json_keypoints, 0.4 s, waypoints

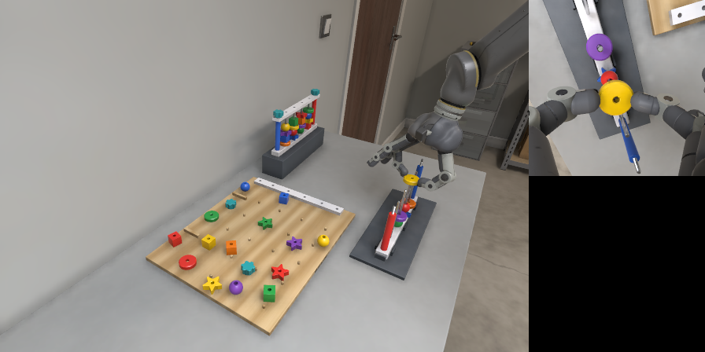R 481 -287 142, 20 13 -97, 90 -42 13, 31, tips 0 -29 158, 30 100 174, 0 25 160, -30 101 174. Base. Camera 469 536 595, 40 -76 -52, -88 -47 1
{"arm": {"points": [457.4, -302.1, 258.8, 458.3, -276.2, 138.9, 504.0, -297.6, 145.5], "thumb": [0.0, -29.4, 157.5], "index": [30.3, 100.3, 174.0], "middle": [0.0, 24.8, 160.3], "ring": [-30.3, 100.5, 173.5]}, "base": [0.0, 0.0, 0.000]}

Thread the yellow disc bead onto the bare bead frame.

{"arm": {"points": [457.3, -302.0, 224.1, 464.9, -279.2, 105.2, 497.4, -294.4, 109.8], "thumb": [0.0, -27.2, 156.9], "index": [30.3, 100.2, 174.1], "middle": [0.0, 20.0, 157.6], "ring": [-30.3, 100.2, 173.7]}}
